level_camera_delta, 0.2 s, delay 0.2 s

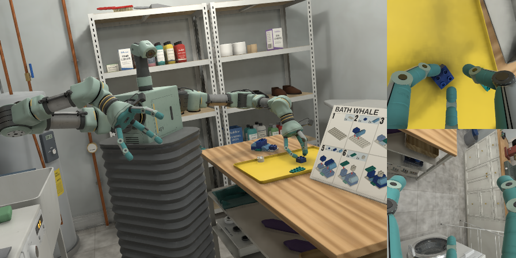R -156 195 963, 69 62 -37, -19 -34 -92, 142, tips 0 -82 147, 71 41 147, -71 41 147. L 422 455 1458, 19 88 -44, 35 -48 -80, 40, tips 0 28 147, 24 -14 146, -24 -14 147. Base. Camera 501, -3 19 98, 99 13 0

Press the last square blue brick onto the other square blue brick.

R500500500500500500500 L501505499500500500499t500500500i497502500m503501500 B500500500
